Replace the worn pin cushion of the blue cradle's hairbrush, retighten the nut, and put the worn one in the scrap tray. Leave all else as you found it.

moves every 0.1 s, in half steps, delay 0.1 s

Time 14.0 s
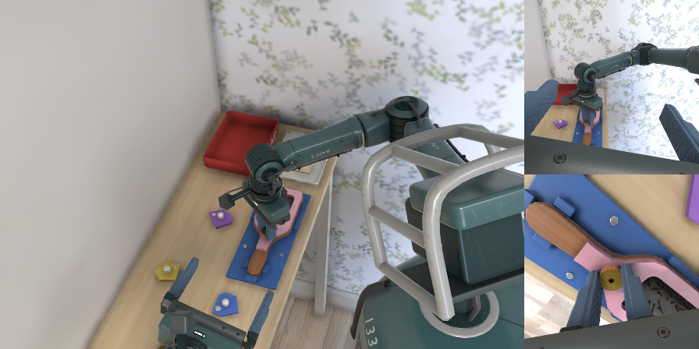C548 R490787467500600500425500567021e562727490 L481705383536507593591519463110e472767298

R500500500500382500500
R500500500501382502500
R500498500500382503500e503486503
R500500500501382502500
R500500500501382502500
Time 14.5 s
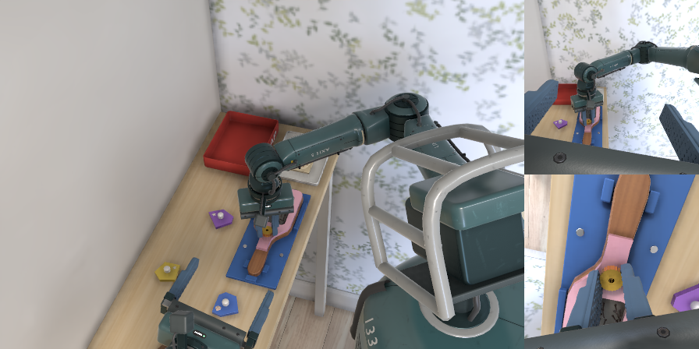C548 R490787467500600500408500462021e561725491 L481705383536507593591519463110e472767298

R500500500500382500500
R500500500500382500500
R499500498500380503500
R499500498500392503500
R500500500498434501500
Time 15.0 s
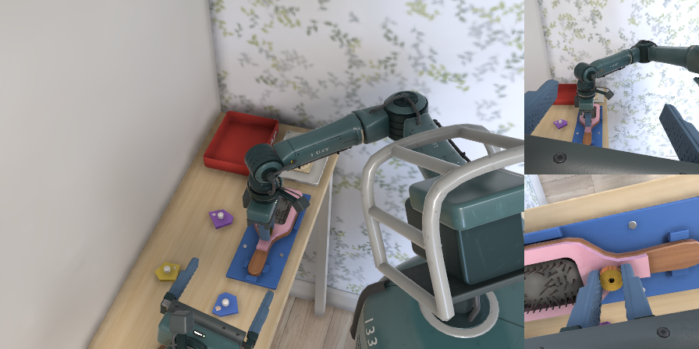C548 R490787467500600500491500400021e561724491 L481705383536507593591519463110e472767298

R500500500500476500500
hold
hold
R500498500500522500511 L499514511494500499500
R500498500500548500500 L499530527490500501500
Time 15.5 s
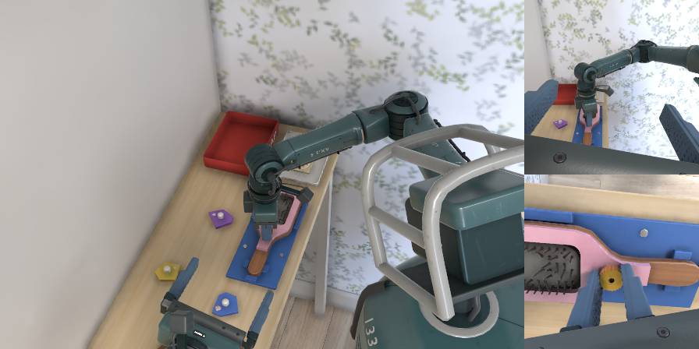C548 R490787467500600500490500400026e561724491 L481707385536509593591518463110e472767298

R498500501500580500500 L499548540483498501500
R500502500499606498500e500498500 L498562551477496501500
R500500500499614498500 L496572558474496500500
R500500500500618500500 L497576559473496502500
R500502500500618500500 L496578558473496502500
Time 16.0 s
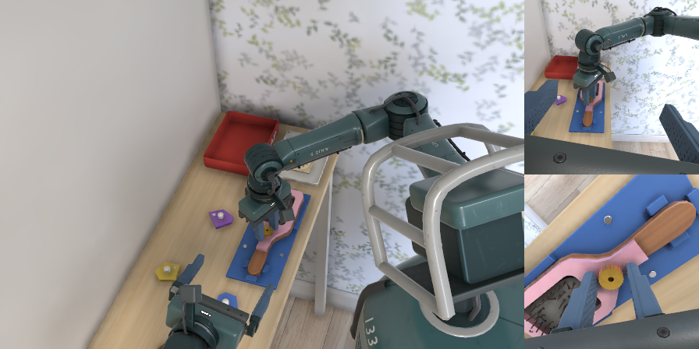C548 R490787467500600500416500446032e561725491 L480723398533527590592512462110e470766302

R500500500497618500500 L496578558474496503500
R500498500497618500500 L498580557476496502500e498504538
R501500502499618498500 L496580555476494502500e499506540
R500500500502618499500 L495580554476494502500e499502540
R500500500500618500500 L495580554476494502500e500500541
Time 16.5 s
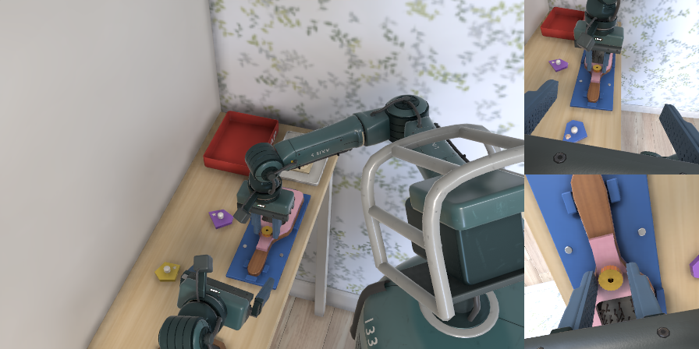C548 R490787467500600500414500552032e561727490 L479745414529549582593505464110e469767312

R500500500499618498500 L497580552476494502500e503502541
R500500500499618498500 L497576549477494504500
R500500500500618500500 L498566541481494503500
R500502500500616500500e500500500 L497554531486494502500
R500500500499618498500 L498538523490496503500
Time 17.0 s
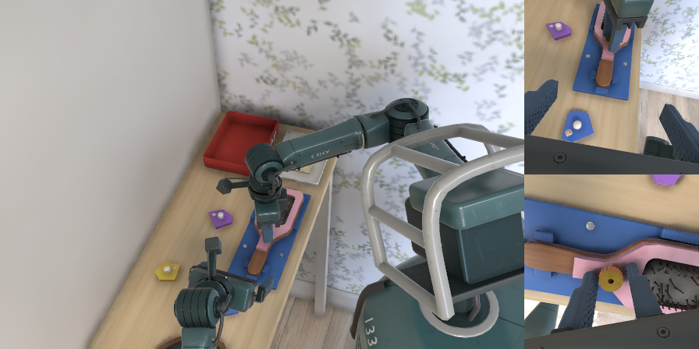C548 R490787467500600500510500600032e562728490 L479764427524564573595500469110e471767322

R500498500499618498500 L498526517493498504500
R500500500499618498500 L499514508
R500500500500618500500
R500500500500616500500
R500500500499616498500
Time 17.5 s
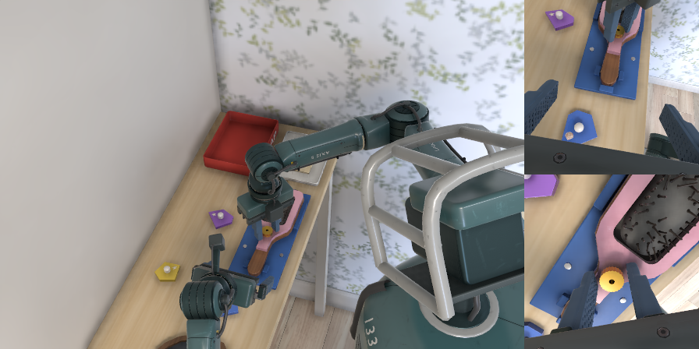C548 R490787467500600500594500535032e562730490 L479768429522567571595500470110e471767324

R502502499499618498500
R500500500499618498500
R500500500500618500500e500500500
R500500500500608500500
R500500500500568500500
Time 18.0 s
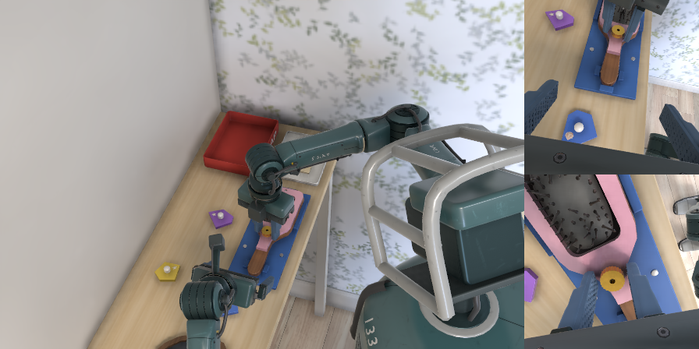C548 R490787467500600500574500432032e562732490 L479768429522567571595500470110e471767324

R500500500499524498500
hold
hold
R500500500500476500468
R500500500501450502500
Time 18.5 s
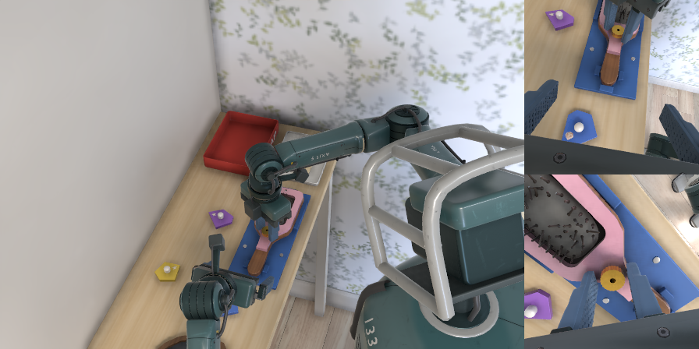C548 R490787467500600500571500430031e562732490 L479768429522567571595500470110e471767324

R500500500501422502500
R500500500501396502500
R500500500500384500500
R500500500501382502500
R500500500501382502500
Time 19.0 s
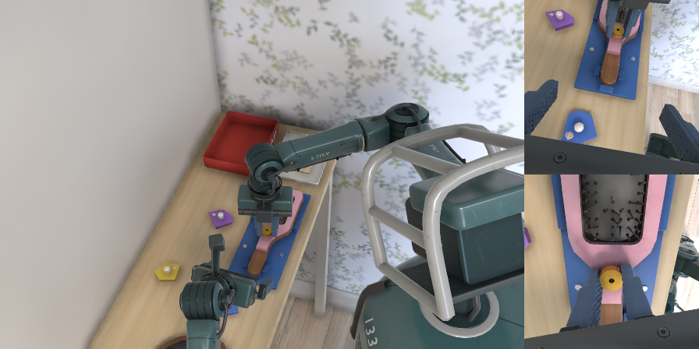C548 R490787467500600500599500517022e562731490 L479768429522567571595500470110e471767324

R500500500501382502500
R500500500501382502500e500488503
R500500500501382502500
R498500501500384503500
R498500501498384501500
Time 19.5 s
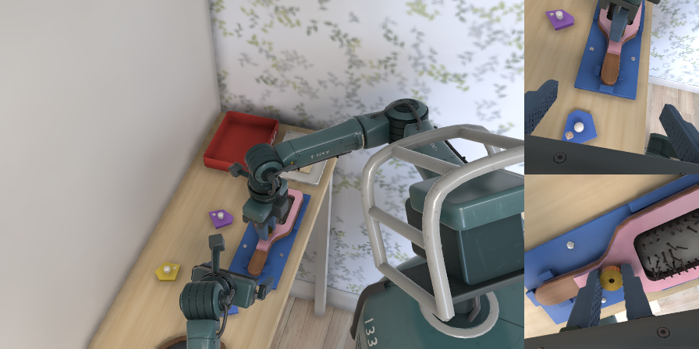C548 R490787467500600500528500596022e562729490 L479768429522567571595500470110e471767324

R500500500500382503500
R500500500500382503500
R500500500500380500500e498490501
R500500500501382502500
R500500500501382502500
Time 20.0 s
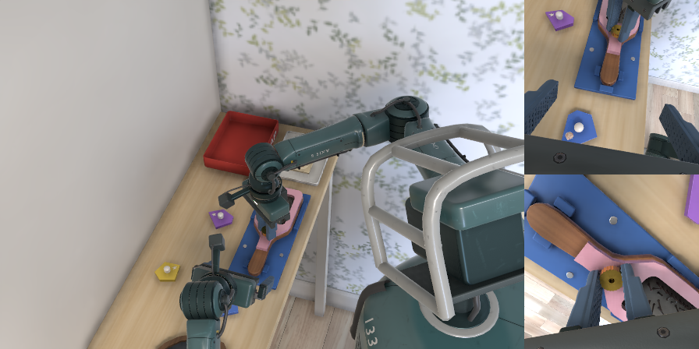C548 R490787467500600500426500567022e562727491 L479768429522567571595500470110e471767324

R500500500501380502500
R500500500501382502500
R500500500501382502500
R497500500501382502500e498490501
R497500500501382502500
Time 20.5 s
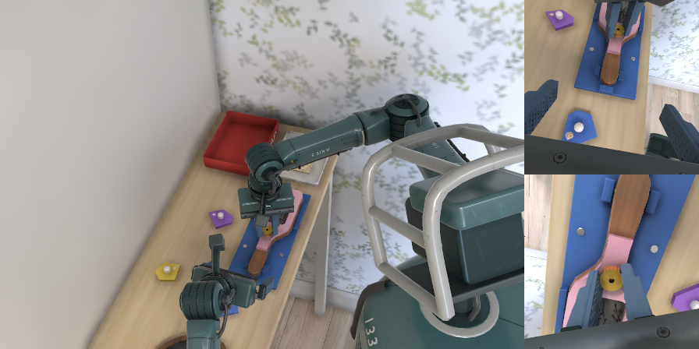C548 R490787467500600500412500452022e561725491 L479768429522567571595500470110e471767324

R500500500501382502500
R500500500500382503500
R500502500498380501500
R499502498500390500500
R499500498500434500500
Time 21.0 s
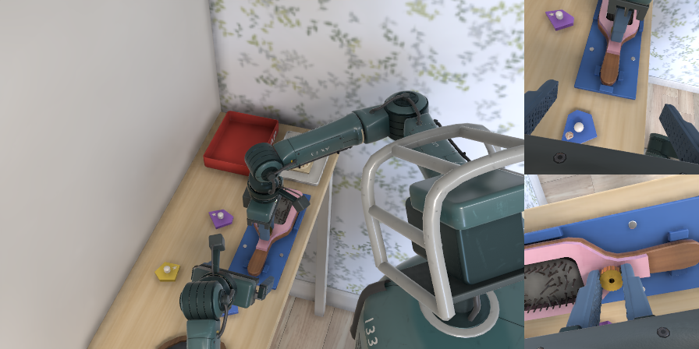C548 R490787467500600500497500400022e561724491 L479768429522567571595500470110e471767324

R500500500498476501500
hold
R500500500500500500500
hold
R500500500500504500510
R500500500500522500500
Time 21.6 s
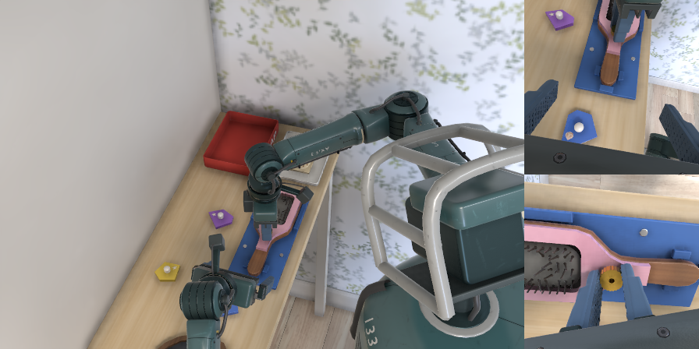C548 R490787467500600500501500400022e561724491 L479768429522567571595500470110e471767324

R500500500500546500500
R500500500500578500500e501494502
R500500500499604498500
R500500500499616498500
R500502500499618498500
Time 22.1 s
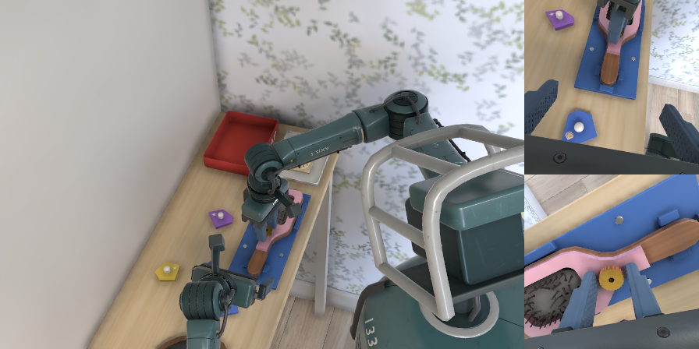C548 R490787467500600500430500429032e561724491 L479768429522567571595500470110e471767324

R500500500500618500500
R500500500500618500500
R500500500500618500500
R500500500499618498500
R500500500499618498500
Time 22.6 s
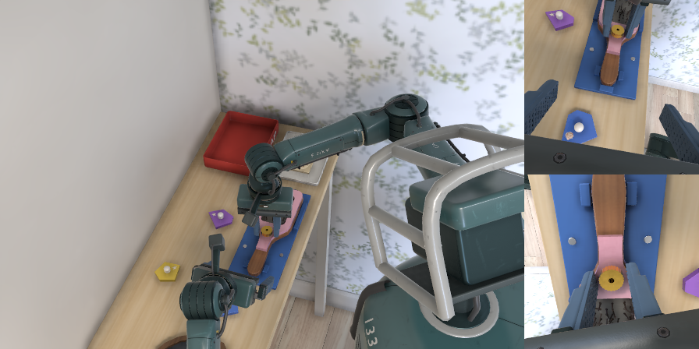C548 R490787467500600500405500531032e561726491 L479768429522567571595500470110e471767324

R500500500500618500500
R500500500500618500500e503500500
R500500500499618498500
R500500500499620498500 L500500500
R500500500500618500500
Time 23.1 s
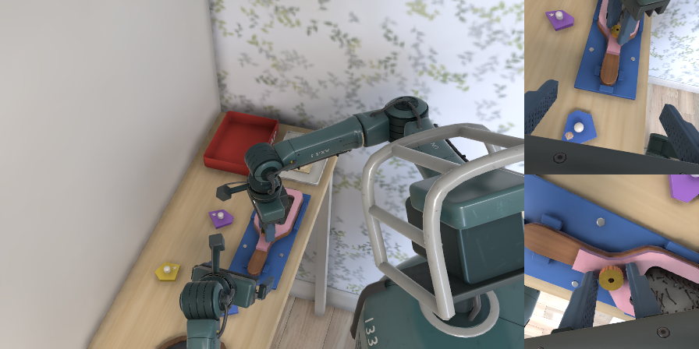C548 R490787467500600500488500599032e561728490 L479768429522567571595500470110e471767324

R500500500500616500500
R500500500500616500500
R500500500499618498500
R500500500499620498500e500502500
R500500500499616498500
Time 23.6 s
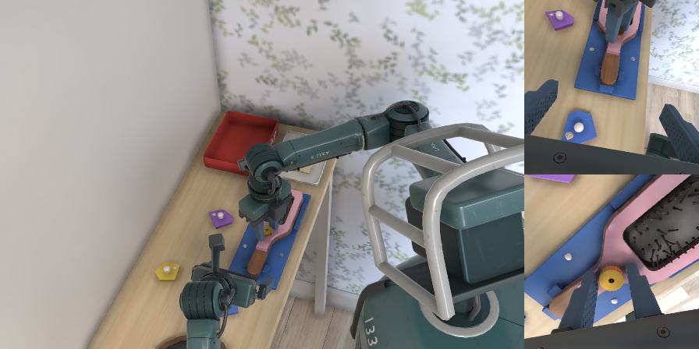C548 R490787467500600500584500554032e562730490 L479768429522567571595500470110e471767324

R500500500500616500500
R500500500500618500500
R500500500499618498500
R500500500499618498500
R500500500499610498500e500502500
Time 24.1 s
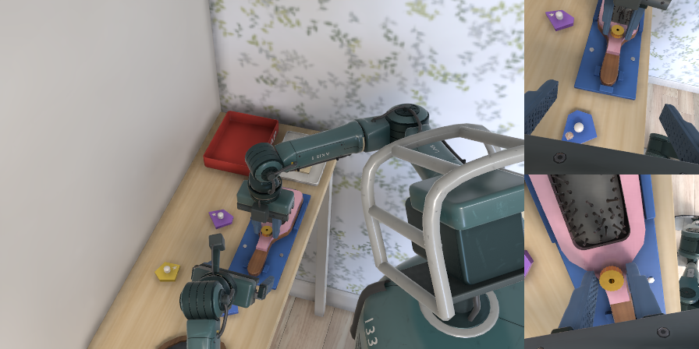C548 R490787467500600500586500448032e562732489 L479768429522567571595500470110e471767324

R500500500500568500500
R500500500500524500500
hold
hold
R500500500500478500468
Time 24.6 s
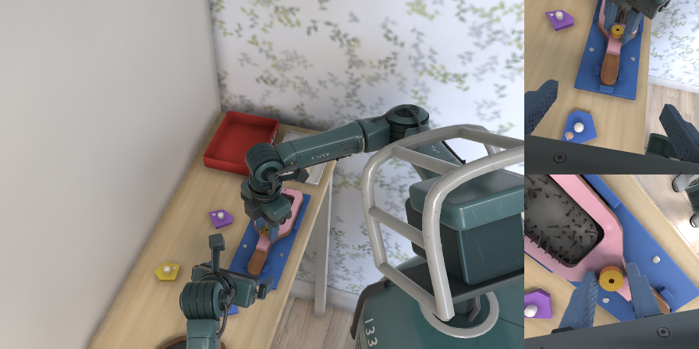C548 R490787467500600500566500425032e562732490 L479768429522567571595500470110e471767324

R500500500500450500500
R500500500501420502500
R500500500501396502500
R500500500501386502500
R500500500501382502500
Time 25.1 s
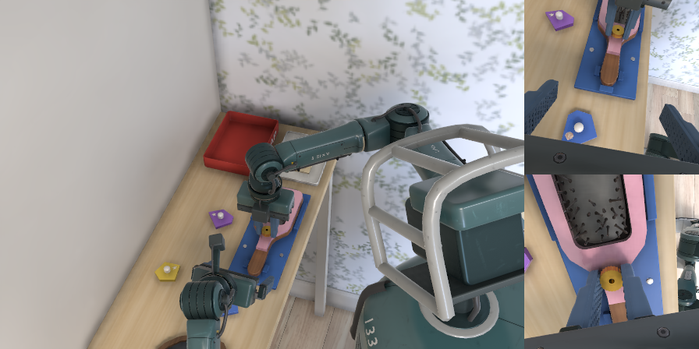C548 R490787467500600500600500505022e562731490 L479768429522567571595500470110e471767324

R500500500501382502500
R500500500501382502500e503488503
R500500500500380500500
R500500500500380500500
R498500501500382503500
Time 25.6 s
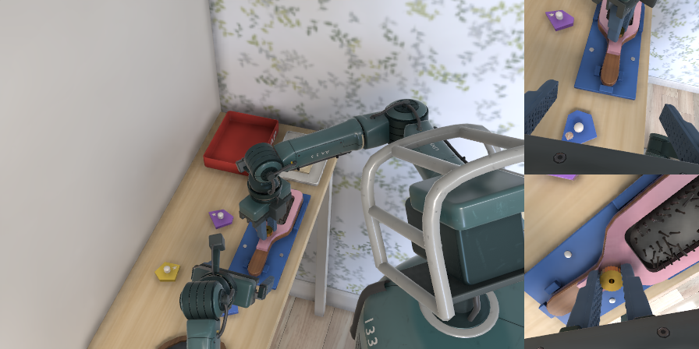C548 R490786467501600501548499588022e561729490 L479768429522567571595500470110e471767324

R500500500500382503500
R500500500500382503500
R500500500498382501500
R500500500500382500500e496488501
R500500500501384502500
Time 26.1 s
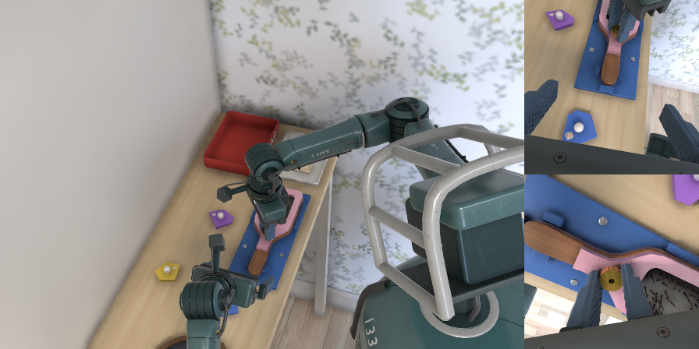C548 R490787467500600500443500582022e561727490 L479768429522567571595500470110e471767324

R500500500501382502500
R500500500501382502500
R498500501501380502500
R498500501501380502500
R500500500501382502500
